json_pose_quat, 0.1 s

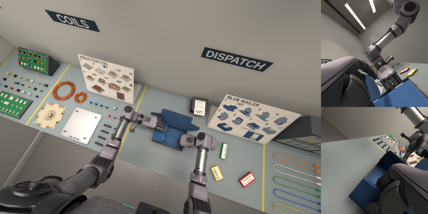R 323 -110 900, -3 8 -100, -9 99 9, 3, tips 15 34 124, 21 53 125, 5 51 125, -11 50 121, -29 52 109. L 364 53 991, 0 -73 -69, -1 69 -73, 49, tips 15 -2 124, 24 -90 126, 5 -44 74, -11 -40 66, -27 -38 59. Base. Camera 214 16 1788, 35 10 -93, 28 -96 0
{"right": {"position": [0.323, -0.110, 0.900], "rotation": [0.011, 0.047, -0.998, -0.042], "gripper": 0.003, "thumb": [0.015, 0.034, 0.124], "index": [0.021, 0.053, 0.125], "middle": [0.005, 0.051, 0.125], "ring": [-0.011, 0.050, 0.121], "little": [-0.029, 0.052, 0.109]}, "left": {"position": [0.364, 0.053, 0.991], "rotation": [0.001, 0.005, -0.919, 0.395], "gripper": 0.049, "thumb": [0.015, -0.002, 0.124], "index": [0.024, -0.090, 0.126], "middle": [0.005, -0.044, 0.074], "ring": [-0.011, -0.040, 0.066], "little": [-0.027, -0.038, 0.059]}, "base": [0.000, 0.000, 0.000]}

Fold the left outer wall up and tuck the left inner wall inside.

{"right": {"position": [0.321, -0.109, 0.896], "rotation": [0.013, 0.048, -0.998, -0.044], "gripper": 0.000, "thumb": [0.018, 0.065, 0.111], "index": [0.020, 0.035, 0.116], "middle": [0.005, 0.045, 0.122], "ring": [-0.011, 0.045, 0.119], "little": [-0.030, 0.052, 0.108]}, "left": {"position": [0.363, 0.047, 0.986], "rotation": [0.000, 0.005, -0.917, 0.399], "gripper": 0.047, "thumb": [0.014, -0.005, 0.125], "middle": [0.005, -0.044, 0.075], "little": [-0.027, -0.037, 0.059]}}
